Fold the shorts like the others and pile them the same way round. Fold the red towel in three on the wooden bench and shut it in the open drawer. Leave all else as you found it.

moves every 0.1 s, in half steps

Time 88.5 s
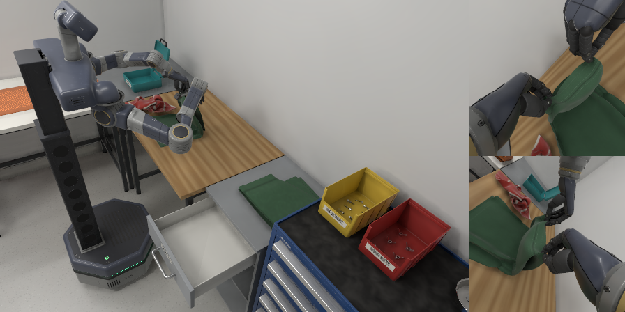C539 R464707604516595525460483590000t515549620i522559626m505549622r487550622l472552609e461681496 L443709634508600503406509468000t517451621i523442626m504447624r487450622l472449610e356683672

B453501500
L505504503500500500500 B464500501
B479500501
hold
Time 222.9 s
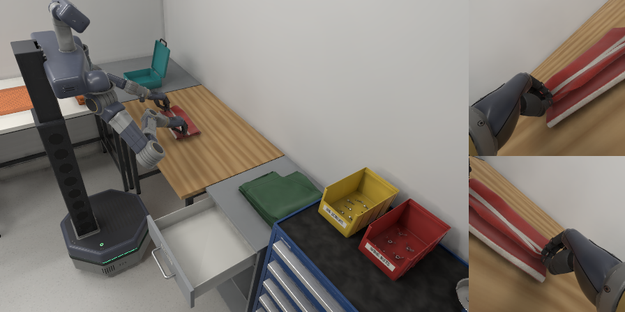C539 R446753608527594521574466557000t517544622i521560626m504555625r487551622l472553609e430711504 L415752662532594513413534465000t519452621i522439627m504451623r487451622l472449609e306712684

hold
Rm501489495
Ri498473488r500499500l500499500
hold
Rt504533480
hold
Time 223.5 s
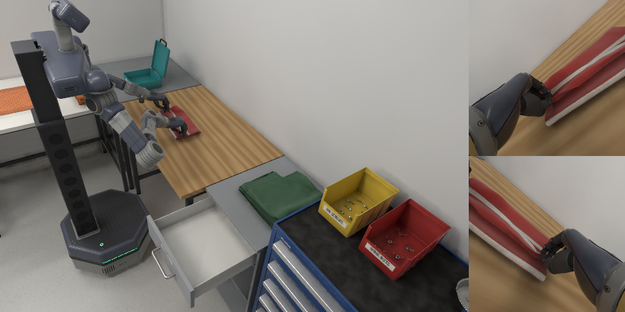C539 R446753608527594521574466557000t518544622i523560627m504556625r487550622l472552609e429711504 L415753662532594513413534465000t519452621i522439627m504451623r487451622l472449609e306712684

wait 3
Rt502530483i496475489m500489495 L497498500t501473484i498527489m501504498r500499500l500499500
Rt500516493i497484494m500494497r500503500l500504500 Lt499487494i498518494m501499500r500496500l500496500
Rt498498500i497494498m500500499r500507500l500505500 Lt497505501i500507497m500494502r500492500l499493500
Rt499492502i497499499m501502500r500507500l501506500 Lt497512502i501503498m500492502r500492500l500492500
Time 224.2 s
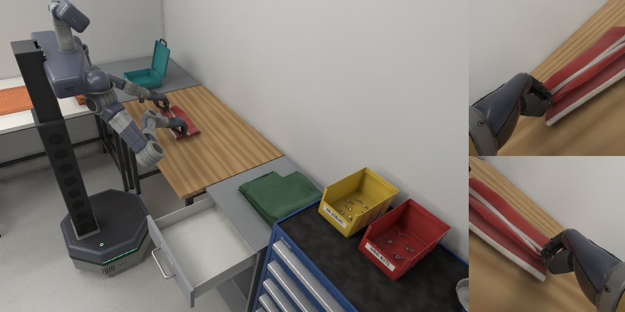C539 R445753608527594521574466557000t515543622i522559626m504556625r487553622l472555609e429711504 L415753662532594513413534465000t519453622i521439627m504450623r487447621l472446609e306712684

Rt499491502i498499499m500502500r500505500l500505500 L499498498t496513503i500504498m500491503
Rt500492502i499499499 Lt495513503i499505498m500491503
R497498497t500493501i499503500m500504500r500504500l500505500 Lt498509501i500498499m500493501r500496500l500495500
R496498495t500497500i500504500 L496498498t500503500i500497500m500497500r500496500
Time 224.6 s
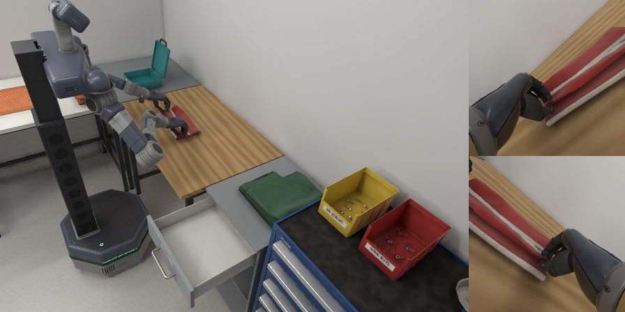C539 R445753608527594521574466557012t515533625i521559625m504559625r487560622l473561609e429711504 L415753662532594513413534465013t514468625i521442624m504439626r487441621l472438609e306712684

R495496497t500496499i500507500m500506500r500506500l500507500 L495498497t500504500i500493501m500496500r500493500l500494500
R493496495 L492496496m500497500
R493498495t500494500i500506500m500506500r500507500l500507500 L492496496t500505500i500493501m500494500r500494500l500494500
R493498495 L493498495i500495500r500496500
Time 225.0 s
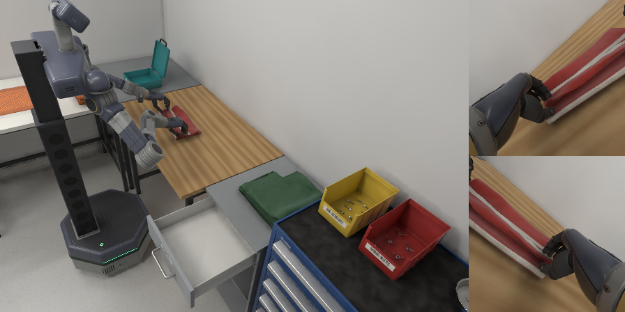C539 R444753607527594521574466557023t515528624i521566625m504566625r487566622l473569609e429711503 L414752661532594513413534465023t514472625i521434626m504434626r487433622l472432609e305712684

R489496493498500501500i500503500m500503500 L492498494500500503500t501503500r500497500
R485496492497500505500t500498500 L485496492499500506500
R481496487495500507500i500501500m500501500r500501500l500501500 L480496488498502507500t500502500i500499500m500499500r500499500l500499500
R476496484495500507500m500501500e506490498 L474496485496500508500
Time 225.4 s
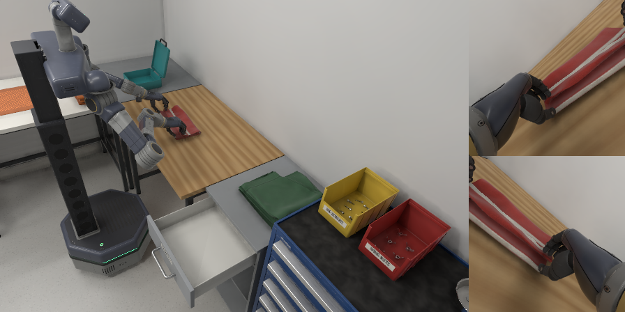C539 R441752605524595518576470558027t515526624i521568625m504568625r487569622l473571609e429710503 L410752659528595512411530465028t515475625i521432625m504432626r487431622l472430609e304711685

R472496482495500507500t500499500i500501500m500501500 L470496483496500508500i500499500r500499500l501499500
R468496480494500508500 L468496480496500508500
R468496480494500508500t500499500i500501500m500501500r500501500l500501500 L468496480496500508500t500501500i500499500m500499500r500499500l500499500
R472496482495500507500 L469496482495500509500
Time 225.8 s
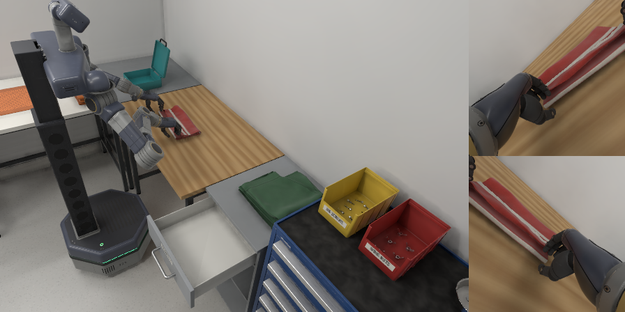C539 R434751600518597515577477559029t514525624i521569625m504569625r487570622l473572609e429709502 L404751655522597509410524464030t515476624i521431625m504431626r487430622l473429609e302709685

R477496485494500508500t501499500i500501500m500501500l500501500 L474496485495500509500r500499500l500499500
R483494488494498508500 L483494488498500510500
R491490495494500508500t500498500i500502500m500502500r500501500l500502500 L491490495498500510500t500502500i500499500m500499500r500499500l500498500
R497482497494500505500m500501500 L497482500496500508500r500499500e520482517
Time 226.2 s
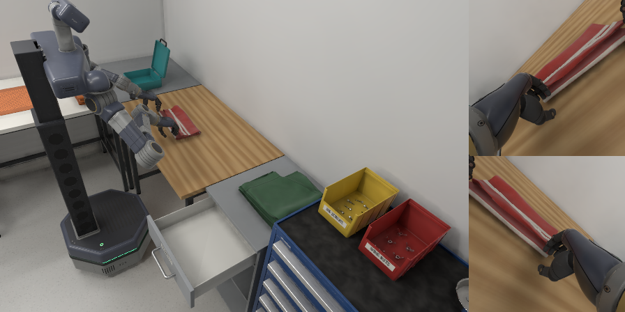C539 R431750598513599510578484560032t515524624i521570625m504571625r487571622l473573609e430708502 L400750654515599506408516463032t515477624i521430626m504430626r487429622l472427609e303708686

R500472497495500507500t500498500i500502500m500502500r500502500l500502500 L498472501496500508500t500502500i500498500m500498500r500498500l500498500
R502464499494500508500 L498464501496500508500
R500460500494500508500t500498500i500502500m500502500r500502500l500502500e521484519 L500460500496500508500t500502500i500498500m500498500r500498500l500498500
R499462498495500507500e520482517 L499462498496500508500
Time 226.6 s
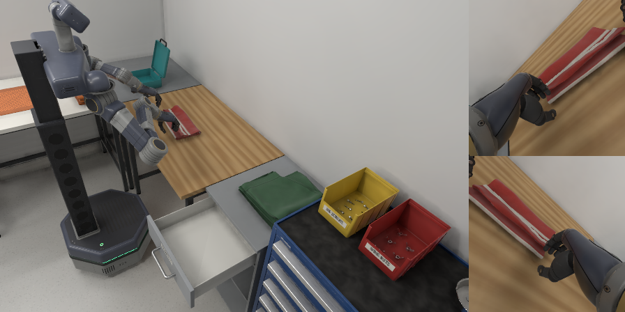C539 R431742598507600506579491561036t515522624i521573625m504572625r487573622l472575609e433706505 L400742654509600503408510463036t515478624i521428626m504428626r487427622l472425609e308703690

R502468499497500505500t500497500i500502500m500502500r500502500l500502500 L500468500498500507500t500502500i500498500m500498500r500498500l500498500
R504474502495500504500 L504474502499500506500
R508478506497500503500t500498500i500502500m500502500r500502500l500502500 L509476505498500504500t500502500i500498500m500498500r500498500l500498500
R513478510498500504500 L515478508498498504500
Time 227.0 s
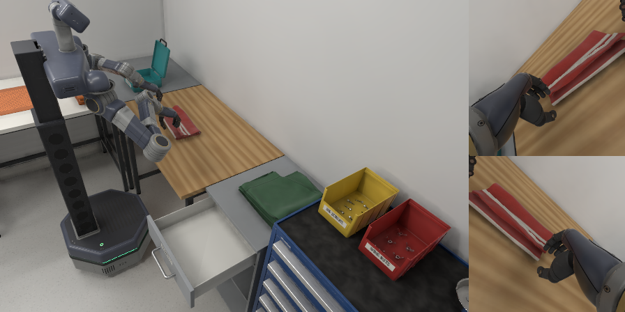C539 R433737599504600503579495561040t515519624i521575625m504575625r487575622l472577609e436704508 L402736655505600502407505463040t514480624i521426626m504426626r487425622l472423609e313699693

R522478513498500504500t500498500i500502500m500502500r500502500l500502500 L520480512498498504500t501503500i500498500m500498500r500498500l500498500
R525480518497500503500 L526480515498498504500
R531482521t500497500i500502500m500502500r500502500l500502500 L531480518t500502500i500498500m500498500r500498500l500498500
R535482523498500501500 L536482522500498503500e533480509
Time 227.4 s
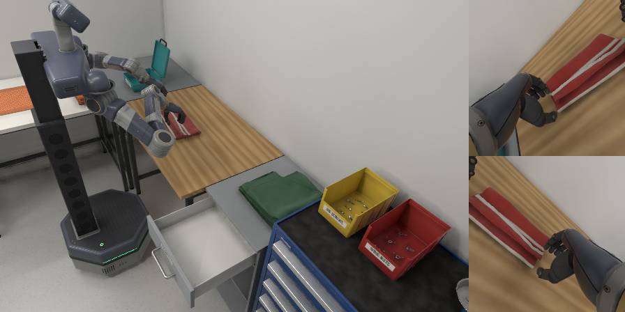C539 R439733603502600501579498561045t515517624i521577625m504577625r487577622l472579609e439701512 L408732658502600501408502461044t515483624i521424626m504424626r487423622l472421609e319697694

R540484526498500504500t500498500i500502500m500502500r500502500l500502500 L540484524498498504500t500502500i500498500m500498500r500498500l500498500e538478508
R546484530498500504500e519478526 L546486524e538480505
R548486533t500498500i500502500m500502500r500503500l500502500e519474526 L550486529500500503500t500503500i500498500m500498500r500498500l500498500
R551488533498500501500e516480528 L554488530500498503500t500502500i500498500
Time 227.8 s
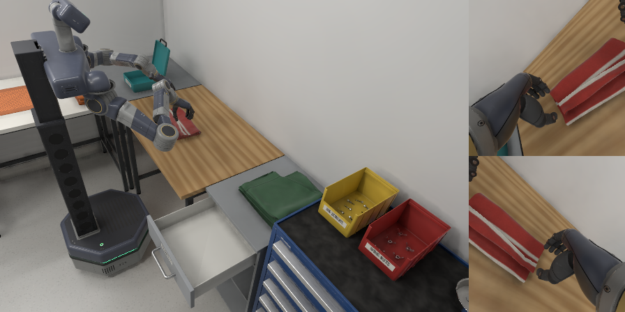C539 R449730610499600499579501561048t515515624i521579625m504579625r487579622l472581609e443697518 L418729665499600500408499461048t515485624i521422626m504422626r487421622l472419609e327692695

R554490536497500503500t500498500i500502500m500502500l500502500e515482534 L557490531497498503500t500502500i500498500m500498500r500498500l500498500
R558492538 L558492532i500498500
R546494530500500503500 L546494527500500500500m500499499
R520498515 L520498512
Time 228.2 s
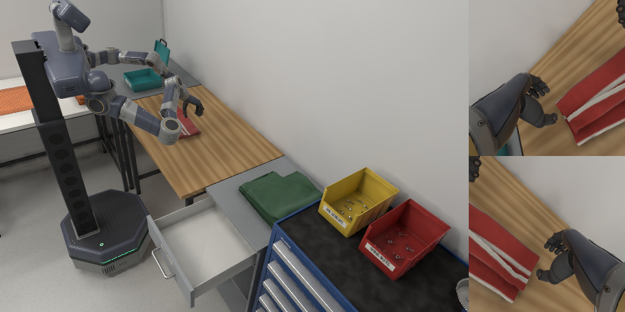C539 R460729617496600498579505561051t514514624i521580625m504580625r487580622l472582609e446694524 L430728671497600498408497460051t515486624i521420626m504420625r487420622l472418610e336689695

R501498502502500499500 L501496502500498500500
L496496498
R497498497
R490506498498500501500t501498500i500502500m500502500r500502500l500502500 L494508492500502503500t500502500i500498500m500498500r500498500l500498500
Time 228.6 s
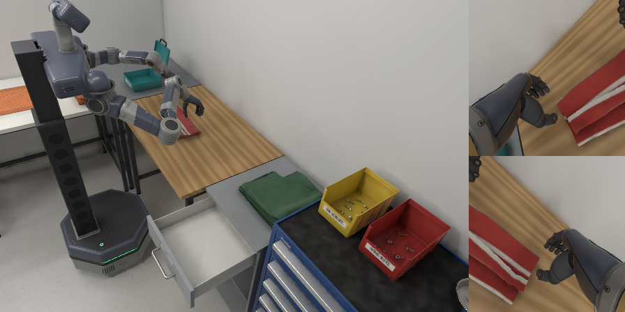C539 R460728617497600498579504561051t514514624i521580625m504580625r487580622l472583609e446694524 L429728670497600498409496459052t515486624i521420626m504420625r487420622l472418610e336689695

R474518493495496504500 L483520483499504506500
R461526488492494506500t500496500i500503500m500503500r500504500l500503500 L477526475498506507500t500504500i500497500m500496500r500496500l500496500
R457526486494494508500 L474526475496506508500
R460526486494494508500t500496500i500503500m500503500r500504500l501502500e496508498 L475526476496506511500t500504500i500497500m500497500r500497500l501497500
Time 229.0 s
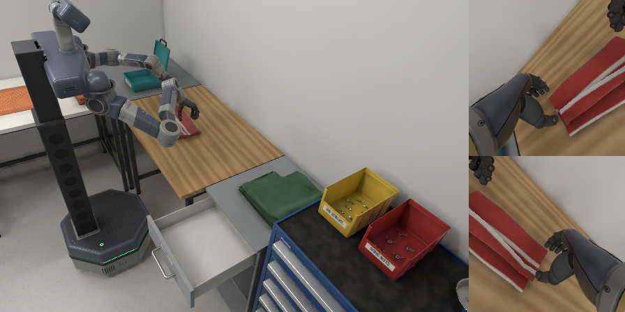C539 R452734615492599493576510564058t515510624i521583625m504583625r487584622l472586609e445696524 L424734666491600497407490464059t515490624i521417626m504416625r487416622l472413610e335691694

R465526490494494508500l500502500e499504498 L479526478496506511500
R470524492494494508500t500497500i500504500m500504500r500503500l500503500 L481524480498506510500t500503500i500497500m500497500r500497500l500498499
R471524490494494508500l500502500 L482524481496506508500
R474524491494494508500t500497500i500504500m500504500r501503500l500503499 L484524484496506508500t500503500i500496500m500496501r500496500l500497499e502502499
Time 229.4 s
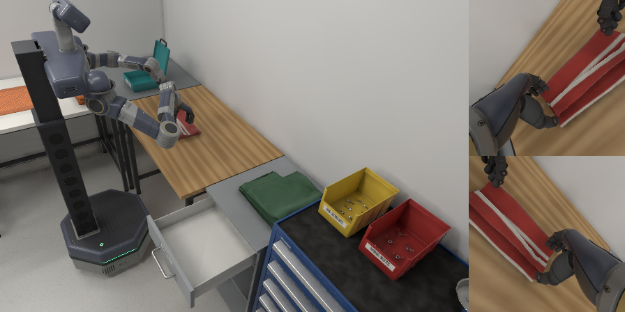C539 R445740612487598488572518567065t515507624i521587625m504587625r487587622l472589609e445698524 L420739661483598495407482468065t515493624i521414626m504413625r487413622l472411609e335693693

R478524492492494506500t500497500i500502500 L486524486498506510500
R483522496492494506500t500496500i500503500m500503500r500504500l500503499 L488522489498506510500t500504500i500496500m500497500r500497500l500497499
R486522496494494508500 L492522491495506509500l500499500
R489522496495494507500 L494522492496506508500
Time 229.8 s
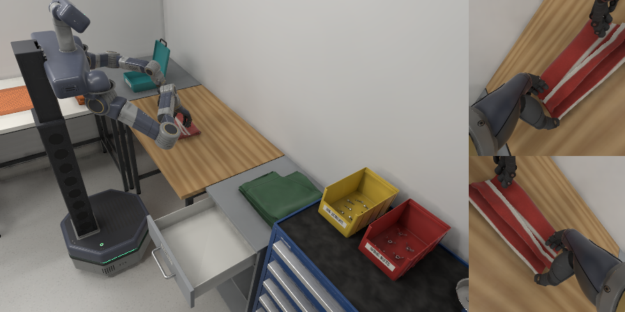C539 R442745611482597482568525569072t515503624i521590625m504590625r487591622l472592608e444700525 L418745659476597493407475473072t515497625i521409626m504410625r487410622l472408608e336694693

R493524495 L493524495
R495524497 L493524495500500500500l500499500
R496524498 L495522497l500499500
R497520497 L497518497
